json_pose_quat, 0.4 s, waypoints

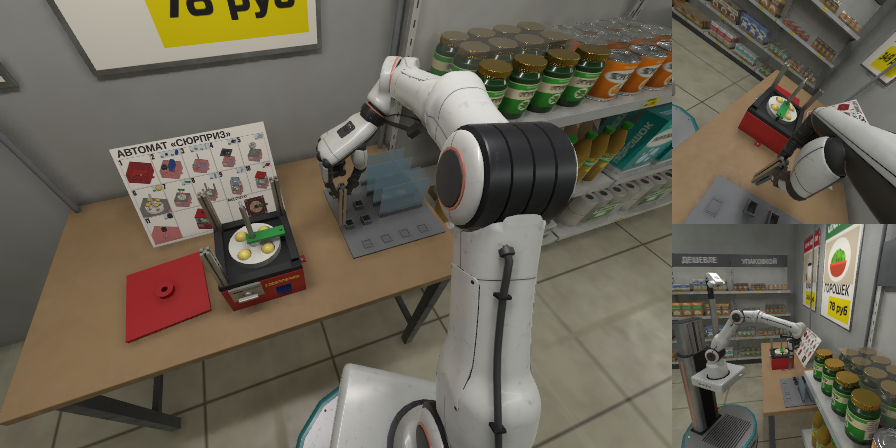R 561 266 199, -4 1 -100, -50 86 2, 5, tips 21 46 176, 23 81 179, 10 64 89, -15 60 80, -31 59 73. Base. Camera 18 172 722, 63 12 -77, 19 -98 0
{"arm": {"position": [0.561, 0.266, 0.199], "rotation": [0.017, 0.261, -0.965, -0.007], "gripper": 0.005, "thumb": [0.021, 0.046, 0.176], "index": [0.023, 0.081, 0.179], "middle": [0.010, 0.064, 0.089], "ring": [-0.015, 0.060, 0.080], "little": [-0.031, 0.059, 0.073]}, "base": [0.000, 0.000, 0.000]}

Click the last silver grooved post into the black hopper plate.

{"arm": {"position": [0.425, 0.326, 0.263], "rotation": [0.069, 0.264, -0.961, -0.034], "gripper": 0.000, "thumb": [0.023, 0.064, 0.171], "index": [0.026, 0.063, 0.172], "middle": [0.009, 0.064, 0.089], "little": [-0.030, 0.059, 0.072]}}
